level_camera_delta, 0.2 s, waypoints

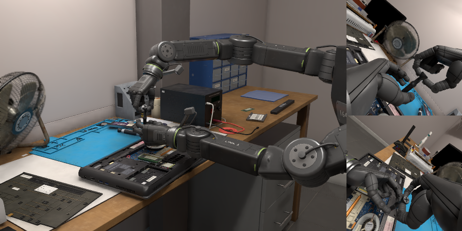R -90 311 1087, 0 100 -6, -67 -5 -74, 3, tips 14 27 90, 16 48 91, 5 38 53, -9 36 47, -18 35 43. L -85 340 1081, -36 0 93, 93 0 36, 23, tips 13 -22 105, 20 -57 106, 5 -57 105, -8 -34 55, -18 -33 50. Camera 450, 0 28 96, 100 0 0

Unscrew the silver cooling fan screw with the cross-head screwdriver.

R501499499498564501497t502513494i501487492m500500500r500499500l501499501 L500500500500500500501t500500500i500501500m500501500r500499500l500500500
